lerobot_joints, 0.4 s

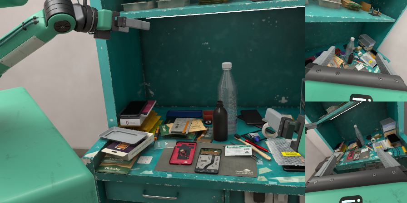R joints 42 40 -25 134 -114 51 24, 515 -76 309, 52 85 -12, 81 -53 -24, 110. L joints 85 98 -48 131 69 -58 -130, 494 456 437, 96 2 -27, 5 -99 9, 110. Torso joints 493. Camera 96 -348 516, 45 83 -32, 86 -50 -9
{"right_j1.pos": 42.2, "right_j2.pos": 40.1, "right_j3.pos": -25.3, "right_j4.pos": 134.3, "right_j5.pos": -113.9, "right_j6.pos": 51.2, "right_j7.pos": 24.2, "right_grip.pos": 100, "left_j1.pos": 84.9, "left_j2.pos": 98.2, "left_j3.pos": -47.6, "left_j4.pos": 131.4, "left_j5.pos": 68.7, "left_j6.pos": -58.0, "left_j7.pos": -130.5, "left_grip.pos": 100, "t1.pos": 493.4}

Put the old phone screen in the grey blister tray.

{"right_j1.pos": 42.3, "right_j2.pos": 40.0, "right_j3.pos": -25.4, "right_j4.pos": 134.2, "right_j5.pos": -113.9, "right_j6.pos": 51.4, "right_j7.pos": 24.2, "right_grip.pos": 100, "left_j1.pos": 83.8, "left_j2.pos": 96.9, "left_j3.pos": -48.0, "left_j4.pos": 131.3, "left_j5.pos": 67.2, "left_j6.pos": -59.5, "left_j7.pos": -129.0, "left_grip.pos": 95, "t1.pos": 493.3}
